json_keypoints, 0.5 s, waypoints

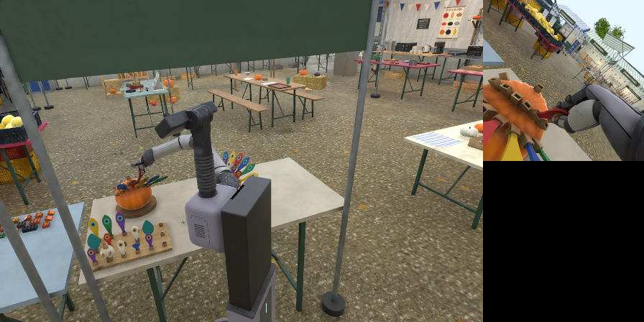R 684 -308 229, 31 -1 -95, 79 -55 26, 3, tips 12 29 104, 20 43 106, 6 45 105, -9 37 47. Base. Camera -431 710 936, 39 -81 -43, -91 -41 -5
{"arm": {"points": [647.1, -307.4, 343.6, 674.9, -302.0, 226.4, 693.0, -314.6, 232.4], "thumb": [11.6, 28.7, 104.1], "index": [20.3, 43.3, 105.9], "middle": [5.7, 44.9, 105.2], "ring": [-9.1, 36.5, 47.1]}, "base": [0.0, 0.0, 0.000]}

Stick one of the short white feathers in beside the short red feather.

{"arm": {"points": [644.1, -309.7, 352.3, 658.8, -295.1, 230.9, 702.8, -325.9, 245.3], "thumb": [12.7, 15.2, 104.0], "index": [19.9, 63.5, 105.2], "middle": [6.3, 63.3, 104.7], "ring": [-9.1, 35.2, 52.0]}, "base": [0.0, 0.2, 0.000]}
